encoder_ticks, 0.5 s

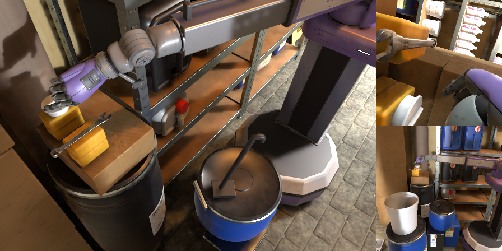R joints 21 90 304 -21 -23 -49, 946 -402 1082, 30 -83 -47, 94 34 0, 56, tips 15 -4 122, 15 98 120, 6 36 87, -8 31 78, -18 32 70. Torso joints 690. Camera 1140 161 1594, -49 -39 -78, -64 77 2
2286,3072,304,1810,1781,1485,56,15,-4,122,15,98,120,6,36,87,-8,31,78,-18,32,70,690

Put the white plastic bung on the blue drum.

2303,3036,325,1818,1821,1476,56,15,-3,122,15,98,120,6,36,87,-8,31,78,-18,32,71,690
